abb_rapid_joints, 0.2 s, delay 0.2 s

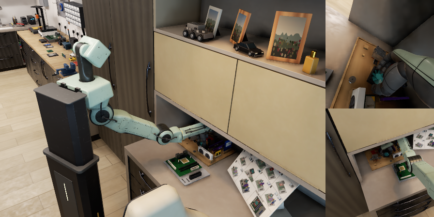R joints 31 50 42 37 -82 -80, 746 -255 39, 6 -3 -100, 69 72 2, 54, tips 20 19 149, 30 92 150, 8 92 150, -13 50 69. Torso joints 552. Base. Camera -702 -895 1148, 73 49 -47, 56 -83 1
MoveAbsJ [31.0,50.5,42.5,36.6,-82.0,-80.2], vmax, fine, tool0;
g_MoveTo 53.8;
Set_thumb [19.7,18.8,148.7];
Set_index [30.5,91.5,150.0];
Set_middle [8.0,91.7,149.5];
Set_ring [-13.4,49.7,68.8];
Set_torso [551.5];
Set_base [0.0,0.0,0.0];

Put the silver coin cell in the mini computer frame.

MoveAbsJ [29.9,48.9,45.4,35.4,-76.4,-66.8], vmax, fine, tool0;
g_MoveTo 38.9;
Set_thumb [20.7,37.4,146.0];
Set_index [29.7,82.2,148.8];
Set_middle [8.3,82.4,147.4];
Set_ring [-13.4,50.7,67.2];
